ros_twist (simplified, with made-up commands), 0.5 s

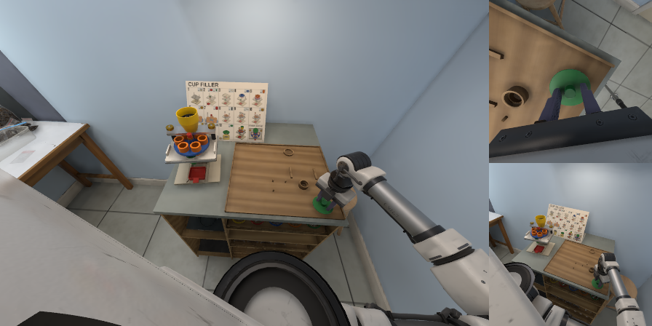R 648 -120 832, 0 0 -100, -52 -85 0, 36. Base. Camera 242 33 1400, 61 28 -74, 41 -91 0

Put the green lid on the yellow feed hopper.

twist: {linear: {x: 0.000, y: 0.000, z: 0.000}, angular: {x: 0.00, y: 0.00, z: 0.00}}
gripper: {position: 0.011}
cmd_vel: {linear: {x: 0.000, y: 0.000}, angular: {z: 0.000}}
